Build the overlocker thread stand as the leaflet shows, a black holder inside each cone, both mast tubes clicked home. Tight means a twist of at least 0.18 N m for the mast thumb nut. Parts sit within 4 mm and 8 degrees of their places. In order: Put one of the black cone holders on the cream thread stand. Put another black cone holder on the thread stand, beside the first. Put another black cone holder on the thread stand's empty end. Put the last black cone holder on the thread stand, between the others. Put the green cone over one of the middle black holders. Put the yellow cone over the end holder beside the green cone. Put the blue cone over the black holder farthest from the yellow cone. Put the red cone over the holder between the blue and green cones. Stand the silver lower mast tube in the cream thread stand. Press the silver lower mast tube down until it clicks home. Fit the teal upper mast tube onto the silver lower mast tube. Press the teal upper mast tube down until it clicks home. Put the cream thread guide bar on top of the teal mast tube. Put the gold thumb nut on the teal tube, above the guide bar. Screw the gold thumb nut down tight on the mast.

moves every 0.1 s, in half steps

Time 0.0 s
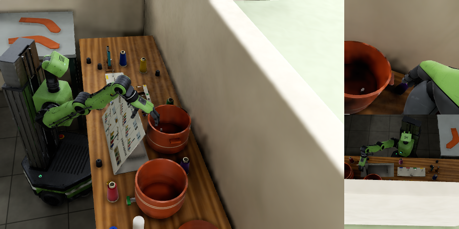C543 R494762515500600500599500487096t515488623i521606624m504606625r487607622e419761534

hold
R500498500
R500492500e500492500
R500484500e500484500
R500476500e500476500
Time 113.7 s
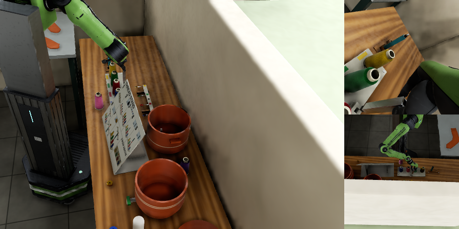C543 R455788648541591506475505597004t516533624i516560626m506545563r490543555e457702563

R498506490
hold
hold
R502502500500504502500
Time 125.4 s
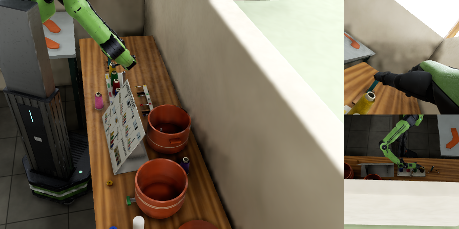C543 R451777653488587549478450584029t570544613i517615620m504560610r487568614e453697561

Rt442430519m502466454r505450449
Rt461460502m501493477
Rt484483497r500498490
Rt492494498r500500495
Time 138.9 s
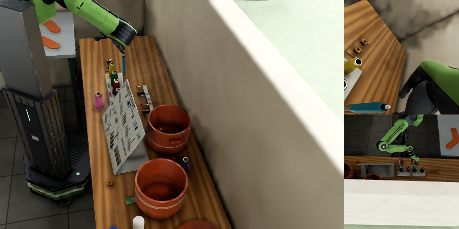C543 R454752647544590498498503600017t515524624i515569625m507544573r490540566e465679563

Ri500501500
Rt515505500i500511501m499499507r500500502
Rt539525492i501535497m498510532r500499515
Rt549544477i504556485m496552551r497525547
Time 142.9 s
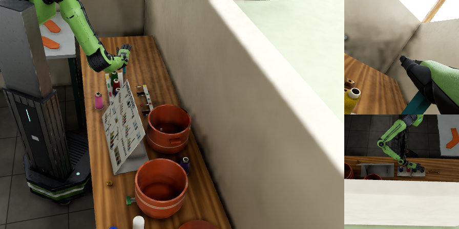C543 R454778655504587550507450586030t556604574i526644597m504653602r483644598e438708551

R502514498500504500500
R503518495500504500500
R505520497500506500500
R505522495
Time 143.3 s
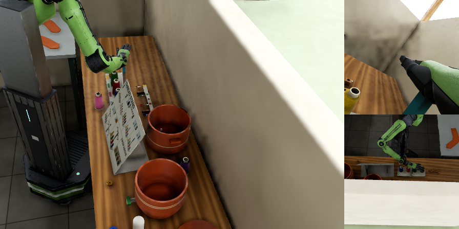C543 R453778655506587549509451586030t556604574i526644597m504653602r483644598e437710551

hold
R507522494
hold
hold
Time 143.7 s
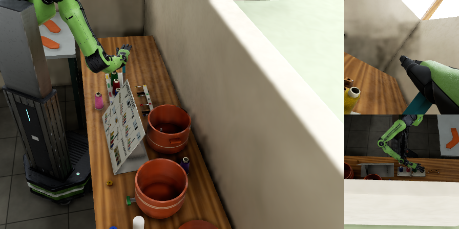C543 R453778655506587548509451587030t556604574i526644597m504653602r483644598e437710551

R507524494502504502500
R507528494
R507530494502506500500
R509532494
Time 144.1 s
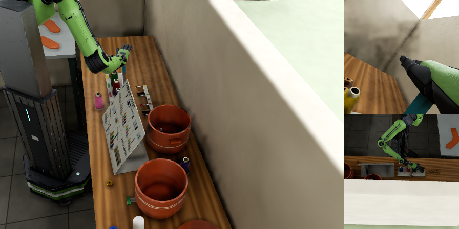C543 R453779655506587548510451587030t556604574i526644597m504653602r483644598e436710551

hold
hold
R506500492504490501500
R504472491504476501500
R500456500506470501500
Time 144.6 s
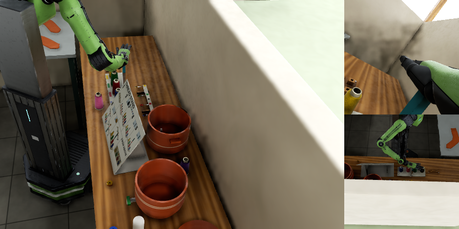C543 R453777654503588548505452588030t556604574i526644597m504653602r483644598e442705551

R496454499506472499500
R489456496504472499500
R489460496500470500500
R493464497500470500500
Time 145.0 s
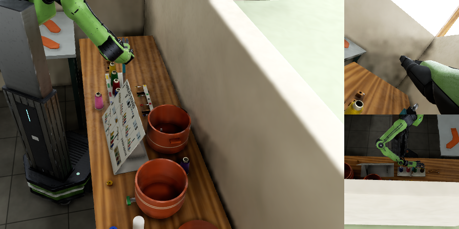C543 R452767654493587550486450585030t556604574i526644597m504653602r483644598e454692554

R498466498502468500500
R497466497500468500500
R495466495500468500500
R492466494498468500500
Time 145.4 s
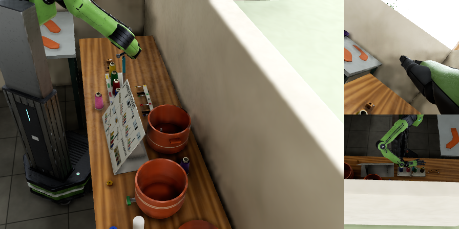C543 R451759653480586546463450578030t556604574i526644597m504653602r483644598e464680561

R490466494498468500500
R495468495500470500500
R497470495500472500500
R496470493500472500500
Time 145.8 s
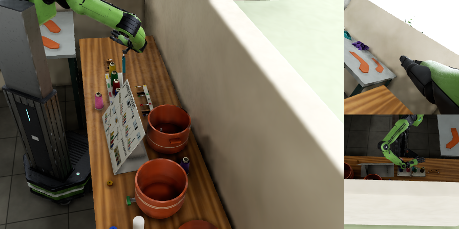C543 R449752651470587540446450568030t556604574i526644597m504653602r483644598e471670570

R496470493500472500500
R497468495498470500500
R495470495498472500500
R497482497498484500500
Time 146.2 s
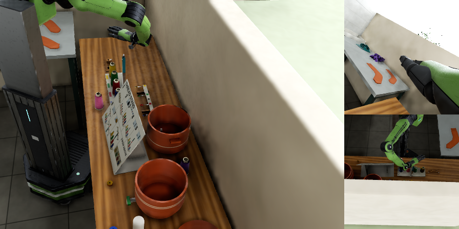C543 R448745650462587532433450555030t556604574i526644597m504653602r483644598e475661579

hold
R500498498500500500500
hold
Ri501501498
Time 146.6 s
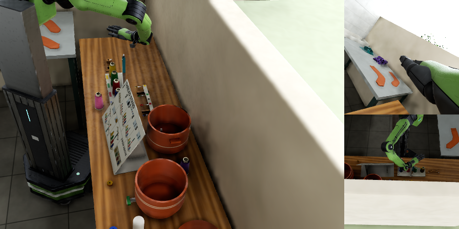C543 R448745650461587530432450553030t556604574i526644597m504653602r483644598e475660580

Rt510492505i500497504m500498503r500499502
Rt523467521i499485515m501487512r501479516
Rt514438538i498477519m502470519r504426518
R500500498t479416544i498469520m502465518r507403482
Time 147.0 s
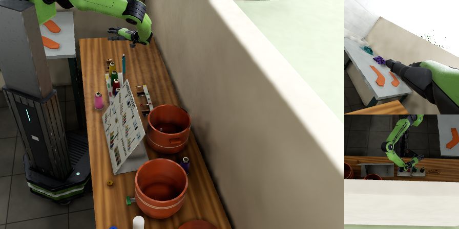C543 R448745650461587530432450553046t577572595i525629611m505637616r484612618e475661580

Rt441416529m501469510r506428453
Rt446447510i499487506r504473455
Rt469473498
Rt490491497m500498500r500500493
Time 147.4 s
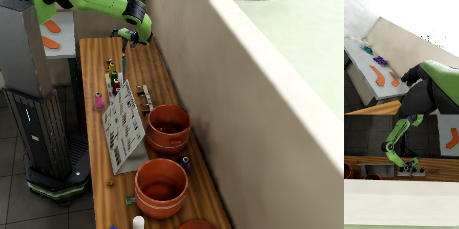C543 R448745650461587530432450553096t519492624i524606624m506607626r490540569e475661580

Rt496496499r500500497
hold
hold
hold
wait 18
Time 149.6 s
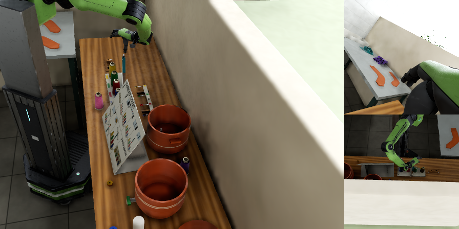C543 R448745650461587530432450553096t515488623i524606624m506606626r490540566e475661580

B500500507
B500500521
B500500539
R499500504 B500500553
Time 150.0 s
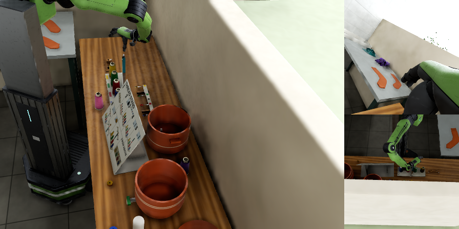C543 R445745655459587528429450549096t515488623i524606624m506606626r490540566e476661587

B500500562
B500500566
R498498500 B500500566
B500500559
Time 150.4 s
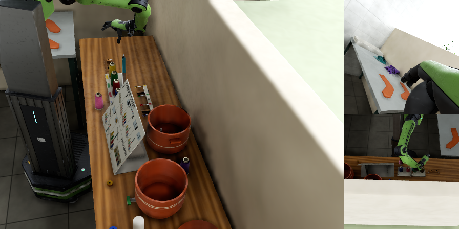C543 R432745674454587519420450534096t515488623i524606624m506606626r490540566e477660613

B500500548
B500500533
R502500498 B500500516
R503502495
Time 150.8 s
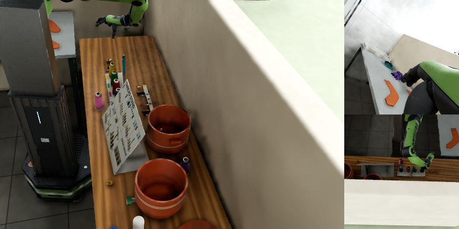C543 R423745683452587514417450526096t515488623i524606624m506606626r490540566e475660627

hold
hold
hold
hold
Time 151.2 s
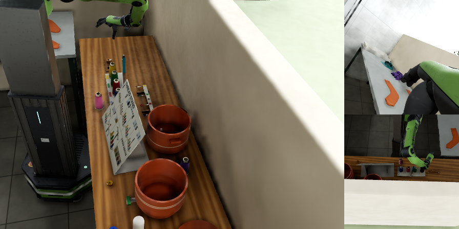C543 R424745682452587515417450526096t515488623i524606624m506606626r490540566e475661627

hold
R528516496492514502500t500509502i500492502m500496500
R553534490484526502500t500516502i500484502m500488500
R562542482480530501500t500515501i500486501
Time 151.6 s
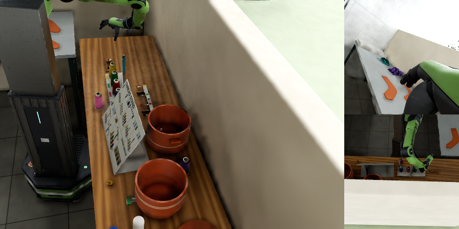C543 R430748681453587514421452537087t515496625i524597626m506601626r490540566e475663623

R561546478480532501500t500510500i500490500m500489500
R556548477479532499500t500509499i500491499m500488499
R552548474481532496500t500511500i500490500m500488500
R551548470481530496500t500511500i500489500m500488500
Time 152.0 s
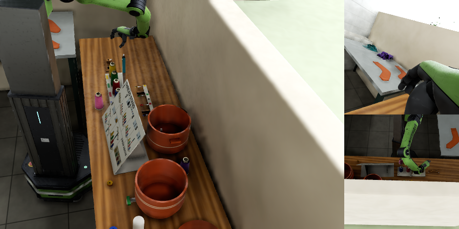C543 R441757676456589511431458559062t515509624i524584625m506587625r490540566e474669615

R550548466481530496500t500504500i500495500m500489500
R547548465481532496500t500502500i500495500m500495500
R545546465481532496500t500503500m500497500
R542544466480530494500
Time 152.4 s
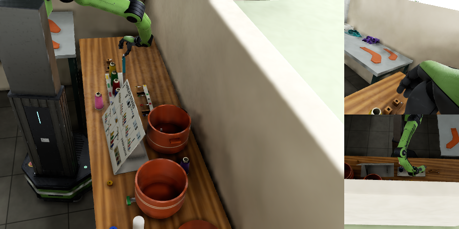C543 R453769667461592508449471581044t515517625i524575626m506576625r490540566e473674608

R539544464480530494500t500504499i500497499m500497499r500500499
R539544464482532492500t500501500i500500499m500499500r500501500
R537544465482532492500i500501500
R535542463482532492500
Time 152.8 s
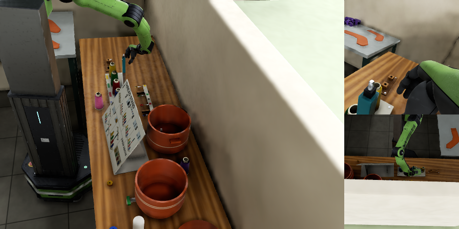C543 R462779659467594503469486594040t515519624i524574625m506574625r490541566e471677602

R535540465482532492500
R534538468484532491500r500499500
R530536469483532489500
R530534471483532489500
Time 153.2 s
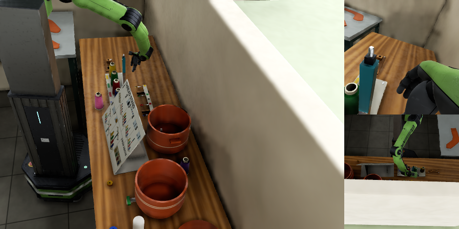C543 R470787652473596498493500600040t515519625i524575625m506574625r490540566e469679597

R529530473485532489500
R529528473487532489500
R529526473487532489500
R529524475487534489500
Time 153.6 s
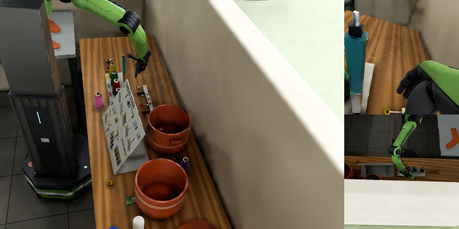C543 R476794645479598493518511598040t515519625i524575625m506574625r490540566e468681593

R527522475489534488500
R526520478489532486500
R526516478489532486500
R526514478491534488500
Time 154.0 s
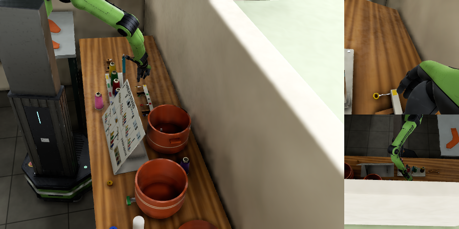C543 R483798640487598489544516589040t515519625i524575625m506574625r490540566e466683591

R526512480493534487500
R524508480493534487500
R524506478493534487500
R523506476495534485500
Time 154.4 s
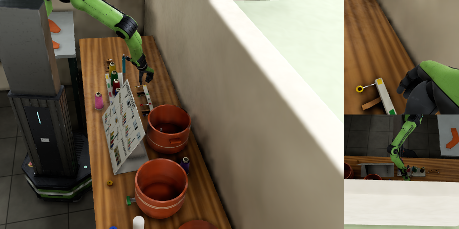C543 R488800635493599487567515573040t515519625i524575625m506574625r490540566e465685588

R521504477495534485500
R519502477497534486500
R521500475497534486500
R520500473497534486500
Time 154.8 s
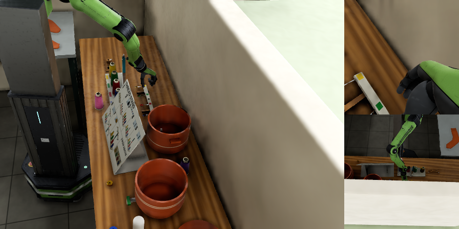C543 R493801629500599485585509552040t515519625i524575625m506574625r490540566e463688586

R519500473499534486500
R515502474499534486500
R512506473499532486500
R508504482498520492500
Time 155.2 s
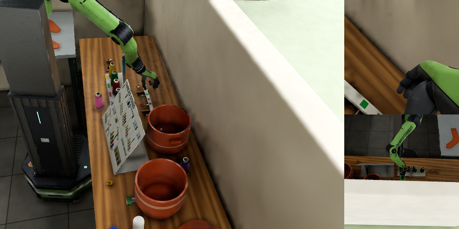C543 R497801624505598483595500532040t515519625i524575625m506574625r490540566e460692584

hold
R500500502500500500500
hold
hold
